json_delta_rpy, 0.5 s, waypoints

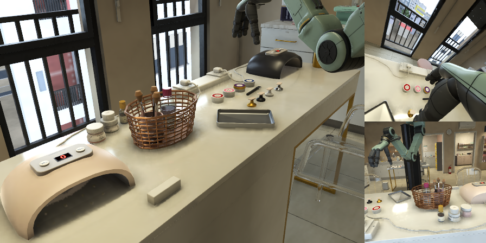R 307 -642 289, 3 -1 -100, 28 -96 2, 115, tips 19 -13 148, 27 125 149, 5 126 150, -16 126 145. Camera 597 495 493, -4 -91 -41, -100 6 -4

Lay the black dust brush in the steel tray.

{"arm": {"grip": 0.73, "index": {"index_x": -7.8, "index_y": 0.0, "index_z": -1.1}, "middle": {"middle_x": 2.0, "middle_y": -70.6, "middle_z": -45.2}, "ring": {"ring_x": 2.1, "ring_y": -72.2, "ring_z": -34.6}}}
